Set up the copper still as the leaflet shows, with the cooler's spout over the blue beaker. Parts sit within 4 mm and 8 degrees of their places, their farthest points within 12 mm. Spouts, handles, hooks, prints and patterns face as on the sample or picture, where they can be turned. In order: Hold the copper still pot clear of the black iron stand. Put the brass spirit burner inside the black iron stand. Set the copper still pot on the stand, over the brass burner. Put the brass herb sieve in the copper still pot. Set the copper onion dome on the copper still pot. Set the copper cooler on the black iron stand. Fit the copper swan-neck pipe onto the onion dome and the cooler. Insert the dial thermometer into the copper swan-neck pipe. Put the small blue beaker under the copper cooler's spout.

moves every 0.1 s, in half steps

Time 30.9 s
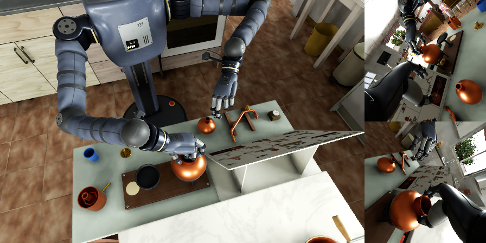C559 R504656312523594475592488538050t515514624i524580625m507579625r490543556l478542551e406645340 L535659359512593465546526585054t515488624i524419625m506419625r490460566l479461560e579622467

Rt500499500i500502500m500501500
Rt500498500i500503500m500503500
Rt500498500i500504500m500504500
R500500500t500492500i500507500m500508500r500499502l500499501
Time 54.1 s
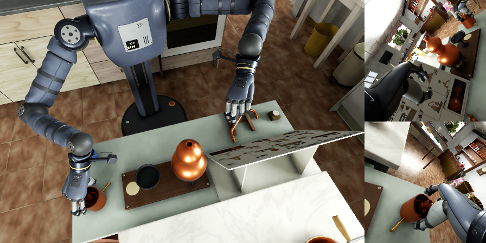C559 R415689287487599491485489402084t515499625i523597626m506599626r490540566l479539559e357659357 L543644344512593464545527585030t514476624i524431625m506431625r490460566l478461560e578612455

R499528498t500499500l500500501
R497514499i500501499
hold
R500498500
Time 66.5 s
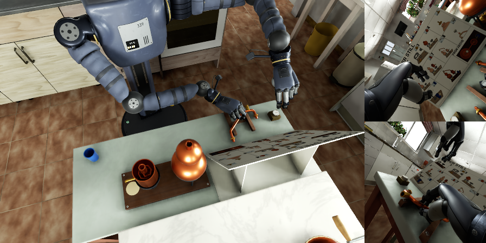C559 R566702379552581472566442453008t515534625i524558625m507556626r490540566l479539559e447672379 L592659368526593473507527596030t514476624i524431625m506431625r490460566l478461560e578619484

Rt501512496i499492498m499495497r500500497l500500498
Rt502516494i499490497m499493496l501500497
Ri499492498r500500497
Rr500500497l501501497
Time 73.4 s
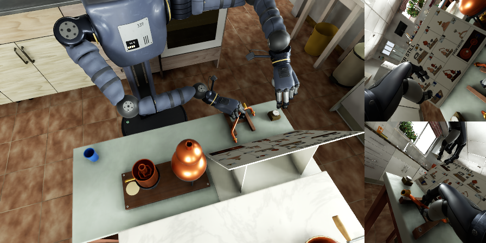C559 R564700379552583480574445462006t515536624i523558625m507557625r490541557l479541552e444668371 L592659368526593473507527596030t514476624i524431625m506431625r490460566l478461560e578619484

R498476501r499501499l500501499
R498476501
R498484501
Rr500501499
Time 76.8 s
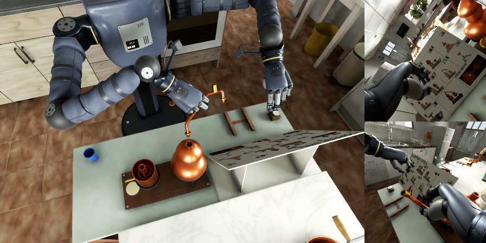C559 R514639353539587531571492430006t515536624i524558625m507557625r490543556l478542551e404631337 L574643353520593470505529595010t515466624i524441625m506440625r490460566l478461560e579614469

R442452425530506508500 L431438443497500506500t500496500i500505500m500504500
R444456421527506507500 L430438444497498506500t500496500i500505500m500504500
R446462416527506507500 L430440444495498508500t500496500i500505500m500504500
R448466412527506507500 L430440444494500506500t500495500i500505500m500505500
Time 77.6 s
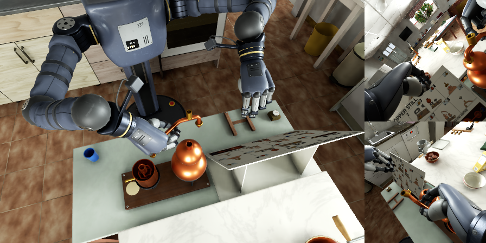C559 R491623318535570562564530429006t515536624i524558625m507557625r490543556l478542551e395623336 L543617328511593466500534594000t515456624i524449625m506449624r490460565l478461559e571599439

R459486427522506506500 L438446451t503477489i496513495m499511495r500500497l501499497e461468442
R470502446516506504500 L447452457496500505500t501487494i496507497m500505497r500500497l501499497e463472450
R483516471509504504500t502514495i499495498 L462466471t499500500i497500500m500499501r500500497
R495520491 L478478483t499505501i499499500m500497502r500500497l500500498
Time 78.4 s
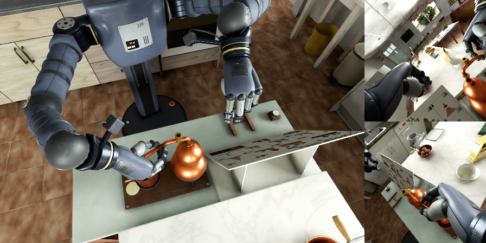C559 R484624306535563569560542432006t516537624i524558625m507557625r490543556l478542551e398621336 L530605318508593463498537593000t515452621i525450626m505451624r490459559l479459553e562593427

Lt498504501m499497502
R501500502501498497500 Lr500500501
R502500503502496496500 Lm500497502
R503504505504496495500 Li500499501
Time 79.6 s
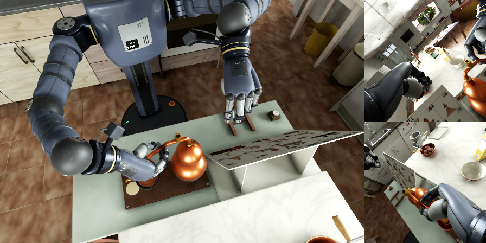C559 R484628307535560572563541435006t516537624i524558625m507557625r490543556l478542551e397625336 L530605318508593463499537593000t514455621i526450626m504448626r490459560l479460555e562593427

Lt502480490i497510495m499511494r500499498l500499498
R502502499t500511497i499496499m499494497 Lt501490495i498504498m500505497
Rt500504499i500499500m500498499 Lt500501501i500496502m502500501r500499497l500499498
Rt500499500i500501500m500501500 Lt500506502i501494502m503497501r500499497l500499498
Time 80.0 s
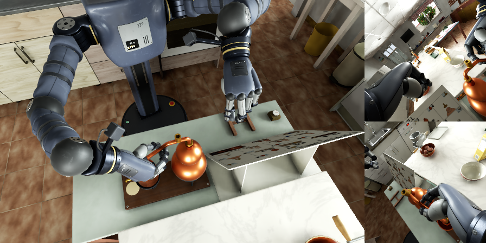C559 R484628306535560572563541435007t515536624i524558625m506557625r490543556l478542551e398624336 L530605318508593463499537593000t514451619i524454624m502450624r490458558l479459553e562593427

Rt500498500i500502500m500502500 L500500500t499506502m502498501r500500499l500500499
R501500502t500497500i500504500m500503500 Lr500500501l500501501
Rt500496500i500505500m500505500 Li502496501r500501502
Rt500493500i500506500m500508500r500498503l500499503 Lt498505501r500501502l501501502
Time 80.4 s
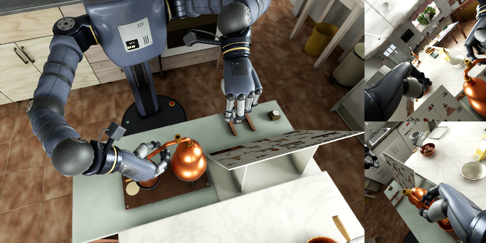C559 R485628307535560572563541435014t515532624i524562625m506561625r490543556l478542551e398625336 L530605318508593463498537593000t514452620i525453625m504449625r490458558l478459553e562593427

Rr500497504 Lr500501502
Ri500503500r500498507l501498506 Lm500499501
Rl501499503 Ll500500501
Rr500500504 L498500501i502495502
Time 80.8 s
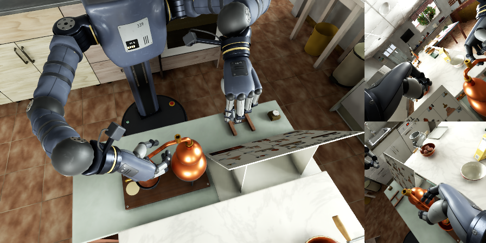C559 R485628307535560572563541435025t515527624i524567625m506567625r490540563l478539556e397625336 L530605318508593463498537593000t514453619i525453625m504449625r490459560l479460554e562593427

Rr500500502l500500502 L490500499503502501500t497505501i503495502
Rr500500502 L478500494505504501500
Rr500500502 L459498489510506501500
R499498498l500500502 L440498484514510501500i499500500
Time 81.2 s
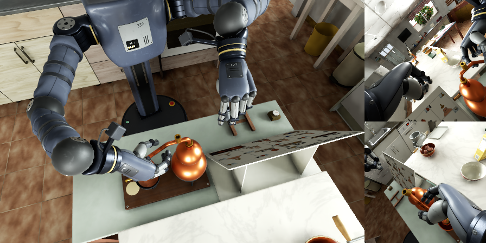C559 R485628307535560572563541435025t515527624i524567625m506567625r490540565l478539558e397625336 L525606317506594467501533594000t512457620i528448626m504448626r490459560l478460555e559592424

R495494491 L421498480517514501500t500490496i497507498m500505497r500500501
R488486484498500501500t500495500i500505500m500505500l501500501 L410498477520514502500t502477489i495513495m499511493r499500500
R478478474490500503500t500487500i500513500m500513500 L404498475523514503500t503473485i494515493m499514491r499499498l500499498e426478441
R468474470477502504500t500481500i500519500m500518500 L411504478523514503500t501484492i496506497m502510495e425480447
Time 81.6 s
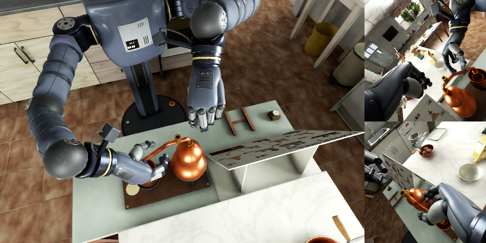C559 R482626303535562570563540433036t515522624i524572625m506573625r490540566l479539559e398622336 L506605312502598481511519598000t514445616i523455624m503451623r490459560l478460554e546588412

R459482482462502506500 L439522487514510501500t498499499i500502498m501504498r500499497e456502465
R457496498448504510500 L471538494505506501500t497506502i504499500m499501500r500499497l500499498e490518483
R460504507442504511500 L493538500t497513505i503494502m502496502
R461506509442504511500 L501530502i503494503
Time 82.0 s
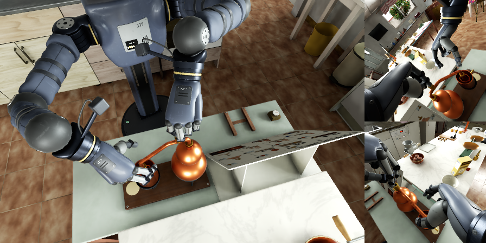C559 R473625300531585543559518421064t515507624i524587625m506586625r490540566l479539559e385620337 L497612311500599488516511598000t514446616i524454623m503450624r490457556l478458552e541590407

R458506508444504512500 L502522499m501498501r500500501l501501501
R457508509444504512500 L498524497t495511504r500501503l501501502
R456510508443504510500 L497530495l501501503
R459512506443502510500e434502523 L499530494i503494502r500501502
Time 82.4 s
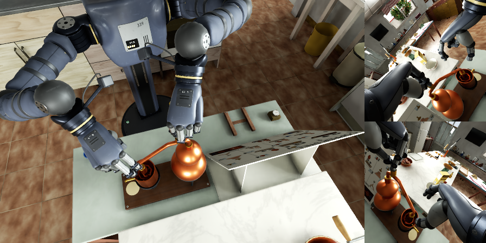C559 R465626301525597507556491418065t515507624i524587625m506586625r490540566l479539559e370622340 L498614311499599487515513598000t514448617i524455624m504450625r490458558l478459553e542592407

R465512504451502511500 Lt495510503r500500501
R470512501458502508500 Li504493502r500500501
R480510498471502506500 L499530494
R486508496484502505500
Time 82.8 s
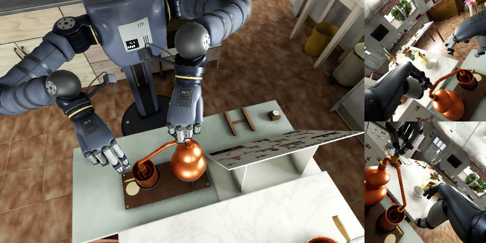C559 R456628301518594470556465425065t515507624i524587625m506586625r490540566l479539559e360623345 L498614311499599486515514598000t515448616i524456623m504451624r490458560l478459554e542593407

R495504496492500502500 Li505492503m500497501
Li505491504
Li505491504
L500530496t495509503
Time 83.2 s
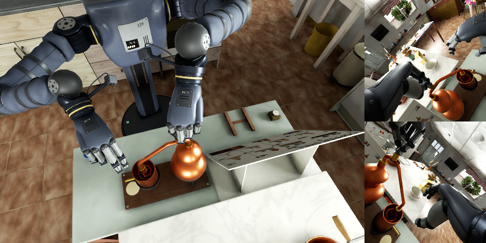C559 R456628301517592466556463426065t515507624i524587625m506586625r490540566l479539559e359623345 L498614311499599486515514598000t515449616i524456623m504451624r490458560l478459554e542592407

Li505491503
hold
R500504493
R501506490 Lt495508503
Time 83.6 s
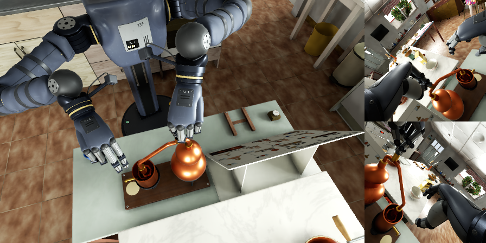C559 R456628301517593466556463426065t515507624i524587625m506586625r490540566l479539559e359623345 L498614311499599486515514598000t514450616i524456624m504451624r490458560l478459554e542593407

R500506488
hold
Li505492503
hold
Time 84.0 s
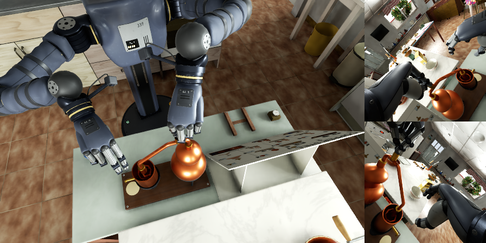C559 R456629300517593466556463426065t515507624i524587625m506586625r490540566l479539559e359624345 L498614311499599486515514598000t514450616i524456624m504451624r490458560l478459554e542593407

hold
L499522494
L501514497
L501502497
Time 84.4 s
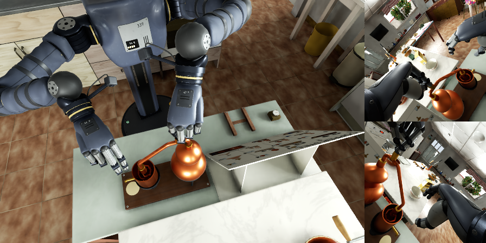C559 R456629300517593466556463426065t515507624i524587625m506586625r490540566l479539559e359624345 L498614311499599487515513598000t515450616i524456623m504451624r490458560l478459554e542592407

L501490497
L499478498
L501472502
L518482515499502498500t494514504i501495501m500492502r500501501l500501501e512486512
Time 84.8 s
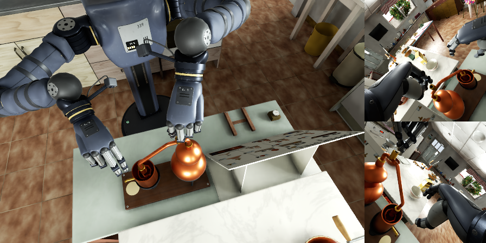C559 R455629299517593466556463426065t515507624i524587625m506586625r490540566l479539559e359624345 L498610310500599488516512598000t515450616i529448626m504451624r490458560l478459554e540591406

L539496526501504497500t493527505i500482503m500479503r500500502l500500502
L559518537501506497500t494536504i498473502m500471503r500499503l500500503
L571542546502508499500t499527501i497477500m501476500r500499503
L578554549502508499500t502514500r500500502
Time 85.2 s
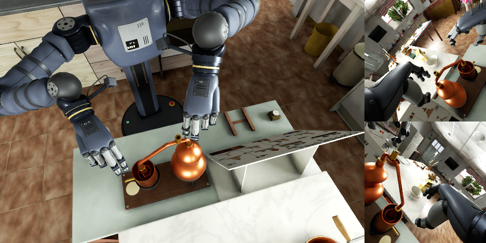C559 R456629299517593466556463426065t515507624i524587625m506586625r490540566l479539559e359623345 L509614318501599488520511597045t509484621i528424628m504424627r490458563l478460557e551593414

L576554550501508497500t502505501i498493499m501495499l500500501e568536560
L574552551501508497500t502500501i498499498r500501501e561532564
L574554551501508497500t502500501
L575554549501510497500t502499501i499501499r500501501l501501501
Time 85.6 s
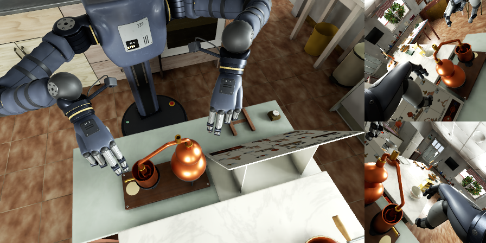C559 R456629299517593466556463426065t515507624i524587625m506586625r490540566l479539559e359623345 L524624328502599488525511596054t512488622i525419627m505419626r490459564l478460558e565602427

L577554548501510497500r500501501
L575554549502508499500i499500500m501500500
L574552551502508499500t501500501r500500501e532532567
L576552550501508497500
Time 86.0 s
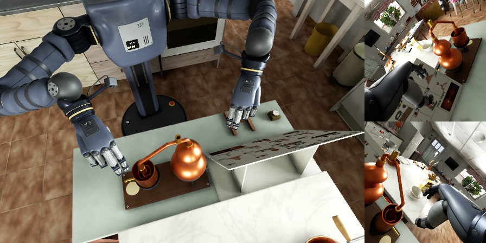C559 R456629299517593466556463426065t515507624i524587625m506586625r490540566l479539559e359623345 L543637340503599488533510594053t513487623i524419626m506419626r490460566l479461559e574610441

L575554549501508497500t501500501
L575554549502508496500t501499500m500501499
L575552549501508497500t501499500
L575552549501508497500
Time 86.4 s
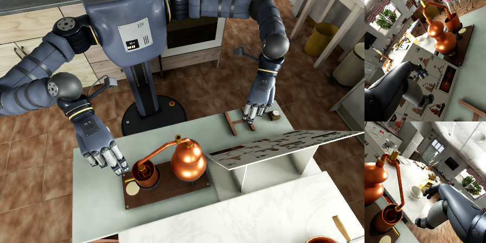C559 R456629299517593466556463426065t515507624i524587625m506586625r490540566l479539559e359623345 L559649350505599488539509592052t514487624i524419626m506420625r490460566l479461559e578618454

L576554550501508497500e509520550
L576554550501508497500e506516545
L574554551501508497500e504516542
L573554550501508497500
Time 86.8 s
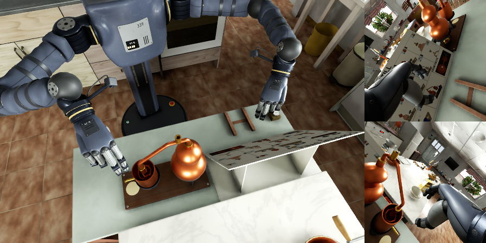C559 R456629299517593466556463426065t515507624i524587625m506586625r490540566l479539559e359624345 L576661361506599489544508589052t515487624i524419626m506420625r490460566l479461559e579622465

L575552549501510497500
L576552550502510496500
L576552550501508497500
L575554549501508497500
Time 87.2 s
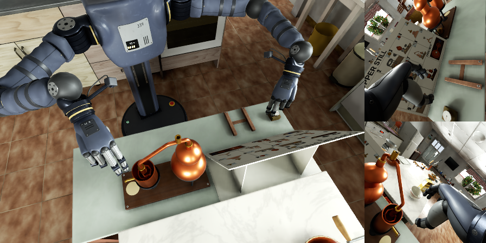C559 R456629299517593466556463426065t515507624i524587625m506586625r490540566l479539559e359623345 L593673372507599489551506586052t515487624i524419626m506420625r490460566l479461559e579626471

L572554548501508497500
L561552541501506497500
L548550530501506497500e499510494
R498500501 L528540516
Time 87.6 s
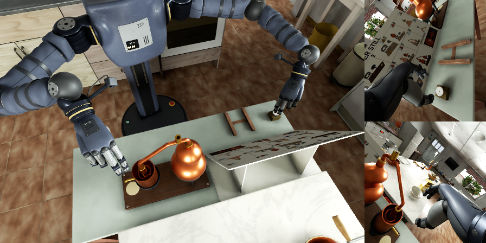C559 R456629299517593466556463426065t515507624i524587625m506586625r490540566l479539559e359623345 L606684381508599489555505583052t515487624i524420626m506420625r490460566l479461559e579630472

L509528504
L500516500
hold
hold
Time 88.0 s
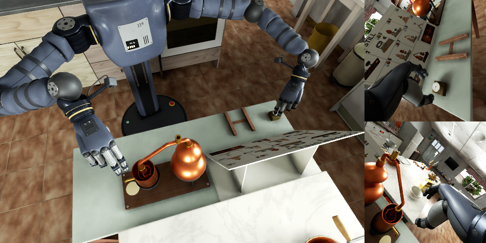C559 R456629300517593466556463426065t515507624i524587625m506586625r490540566l479539559e359623345 L608688381508599489555505583052t515487624i524420626m506420625r490460566l479461559e579631471

L500498500
L500500500t500497500i500504499m500503500
L500510500t500495500i500506499m500505500
L498520501
L498534501500498500500t500499500i499500500m500500501
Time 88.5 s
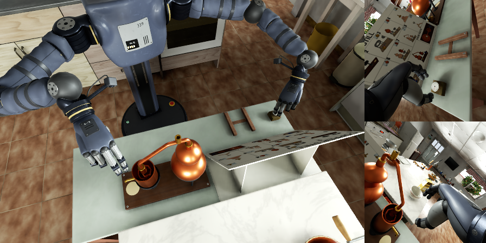C559 R455629299517593466556463426065t515507624i524587625m506586625r490540566l479539559e359623345 L608690382508599489555505583043t515483624i524425625m506424625r490460566l479461559e579632471

L499546503t501494500i499502500m500502500r500500499
L499542503t500499500i500500501m500501500r500501500
L500528500t501493499i500504500m500505499r500500499l500500499
L499514498t500501500i501500500m500501500r500500501l500500501
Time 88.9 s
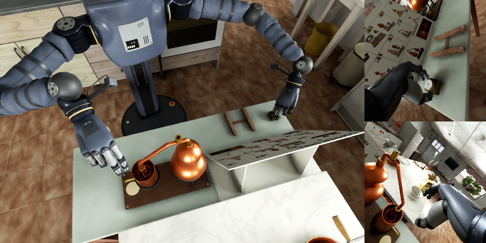C559 R456629300517593466556463426065t515507624i524587625m506586625r490540566l479539559e359623345 L608699382508599489555505584038t515479624i523426626m506426625r490460566l479461559e578635470

Ll500500501
Li500499500
Lt500498500i500503500m500503500
Lt500489500i500512500m500512500
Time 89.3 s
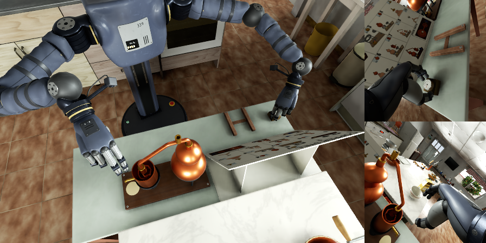C559 R456629300517593466556463426065t515507624i524587625m506586625r490540566l479539559e359623345 L608699382508599489555505584038t515480624i524426625m506427625r490460567l479461560e578635469

Li500512500m500512500
Lt501500500i500499500m500499500
Lt502496499i499499499m500497499r500500498l500500499
Lt502489497i499501498m500500498r500500497l501500497
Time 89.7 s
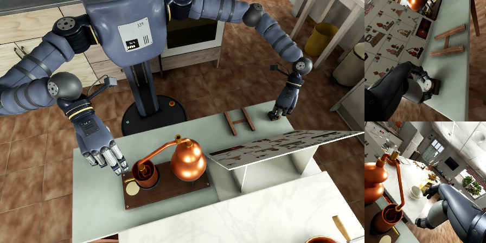C559 R456629300517593466556463426065t515507624i524587625m506586625r490540566l479539559e359623345 L608699382508599489555505584029t514476624i524432625m506433625r490460566l478461560e578635470

R500500500 Lt502487497i499505499m500504498r500500497
Lt502486496i499504499m500504498r500500497l501499497
Lm500502499r500500497
Lr500500497l500500498
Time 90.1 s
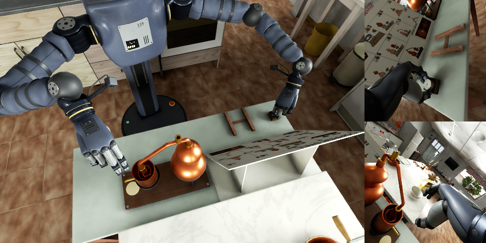C559 R456629300517593466556463426065t515507624i524587625m506586625r490540566l479539559e359623345 L608699382508599489555505584024t513474624i523433625m506436623r490460562l479460556e578635470

Lt503484496i500507498m500505499r500500497l500500498
Ll500500498
L496488498r500499497l500499498
L496476498t504484496i499507499l500499498
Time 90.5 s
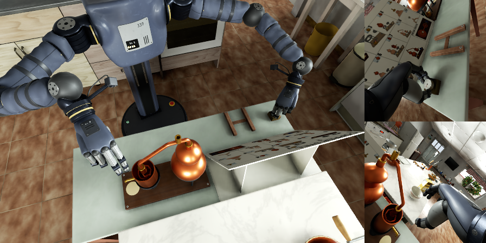C559 R456629300517593466556463426065t515507624i524587625m506586625r490540566l479539559e359623345 L608698382508599489555505584022t513472623i524434624m506437623r490459558l479459553e578635470

L492456495i499508499r500499498l500499498
L485440490t502491498i499507499m500502500r500499498l500499498
L464434475e505470504
L442438460m500503499r499499499
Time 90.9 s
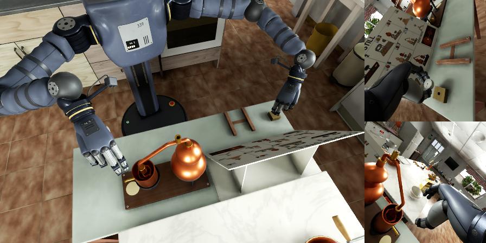C559 R456629300517593466556463426065t515507624i524587625m506586625r490540566l479539559e359623345 L602685378508599489555505584022t514472624i524433625m506437624r490458556l478458551e579630471

L428440452r499498499
L425440451
L428440452
L429442454
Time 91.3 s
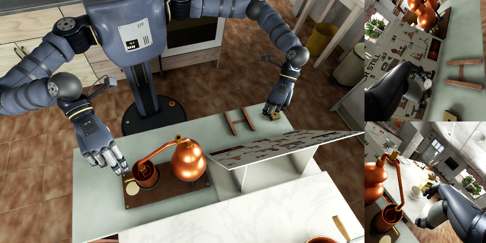C559 R456629300517593466556463426065t515507624i524587625m506586625r490540566l479539559e359624345 L586672367509599489555505584022t514472624i524433625m506437624r490457556l478458551e579626468

L428442452
L428442452e499476463
L428442452
L428440452
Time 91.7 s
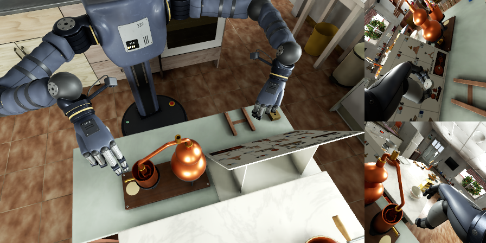C559 R456629299517593466556463426065t515507624i524587625m506586625r490540566l479539559e359623345 L570660357508599489555505584022t514472624i524433625m506437624r490457556l478458551e579622461

L428442452
L429442454498498501500
L428442452e487468447
L428440452
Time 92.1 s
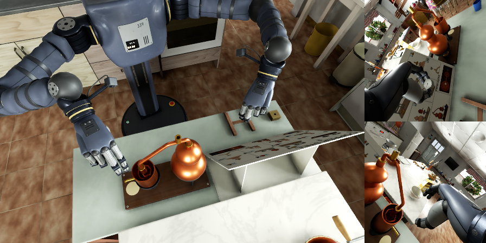C559 R456629300517593466556463426065t515507624i524587625m506586625r490540566l479539559e359623345 L554647346508599488554505584022t514472624i524433625m506437624r490457556l478458551e577616449

L428440452
L429442454
L428442452
L428442452e465460437
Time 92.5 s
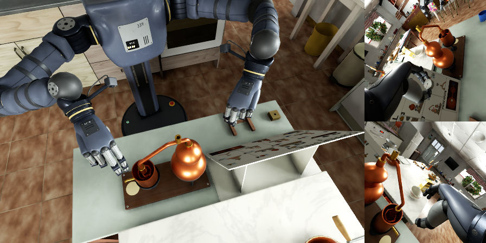C559 R456629299517593466556463426065t515507624i524587625m506586625r490540566l479539559e359623345 L538634336508599489554505584022t514472624i524433625m506437624r490457556l478458551e571610436

L428442452e461454442
L429442454e457458442
L429440454
L429442454
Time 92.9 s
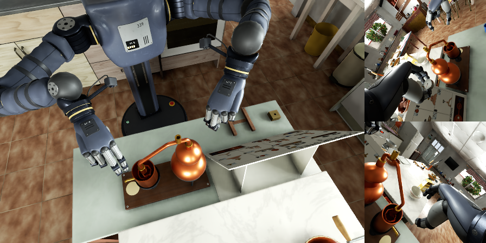C559 R456629300517593466556463426065t515507624i524587625m506586625r490540566l479539559e359623345 L523621326508599489554505584022t514472624i524433625m506437624r490457556l478458551e561600422

L428442452
L428442452
L426440453t500491498
L429442454498498501500e420458454
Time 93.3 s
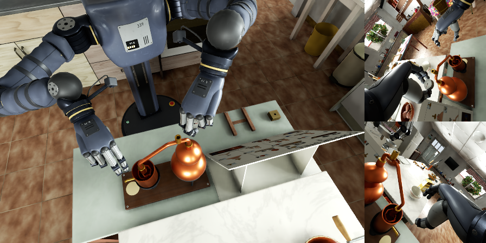C559 R456629299517593466556463426065t515507624i524587625m506586625r490540566l479539559e359623345 L506609315508599489554505584022t514472624i524434625m506437624r490457556l478458551e546593410

L439460459
L451480468t502489498i498508498m500504499
L474502483t502491498i498507498m500503499
L492516495
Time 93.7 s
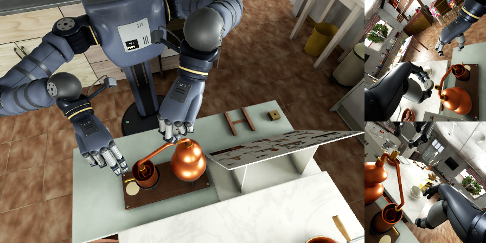C559 R455629299517593466556463426065t515507624i524587625m506586625r490540566l479539559e359623345 L498606309508599488553506584022t513473624i523434625m507437624r490457556l478458551e534588403

L503516501
hold
hold
hold
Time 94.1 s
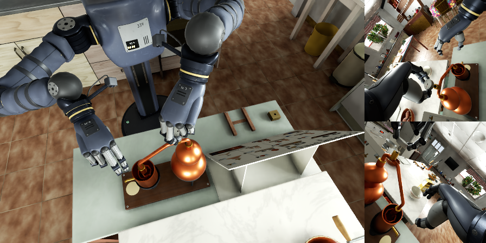C559 R456629299517593466556463426065t515507624i524587625m506586625r490540566l479539559e359623345 L498607310508599488553506584022t514473624i523434625m507437624r490457556l478458551e535590403

hold
L501502502502500503500
L501506502501500506500
L501512502
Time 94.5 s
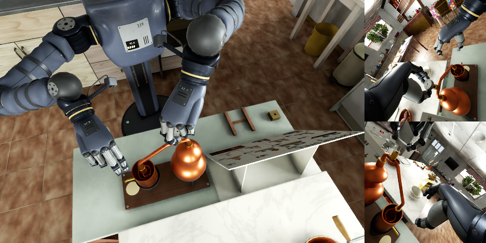C559 R456629299517593466556463426065t515507624i524587625m506586625r490540566l479539559e359623345 L498608310505599489553507584022t514473624i523434625m507437624r490457556l478458551e536590403

L500516500499500503500
L500518500
L500518500
L500518500
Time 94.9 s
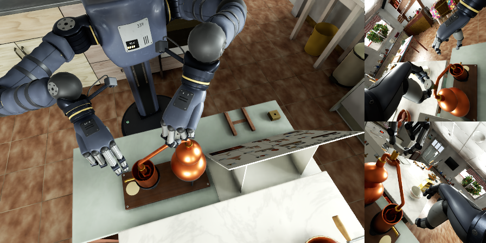C559 R456629300517593466556463426065t515507624i524587625m506586625r490540566l479539559e359623345 L498612310504599489553507584022t514473624i523434625m507437624r490457556l478458551e538593404

L500514500
L500508500
hold
hold
R493506504502502499500 L500502500t500495499i500503499m500501499
